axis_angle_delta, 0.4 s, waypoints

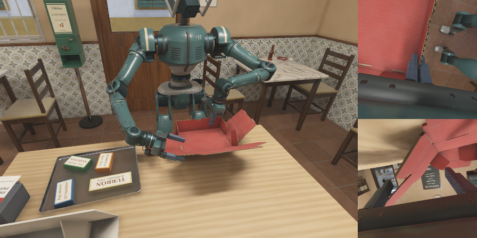R 591 -127 922, 23 93 -29, -97 24 -1, 110. L 394 73 903, 0 -20 -98, -100 0 0, 3. Base. Camera 1209 -271 1474, -83 17 -54, 20 98 1

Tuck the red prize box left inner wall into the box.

right position: -4.6 0.3 2.7; rotation: -0.03 -0.01 1.00 4.1; gripper: 11.0
left position: 0.0 0.0 -0.1; rotation: -0.40 0.77 0.50 0.2; gripper: 0.0
base: 0.0 0.0 0.0
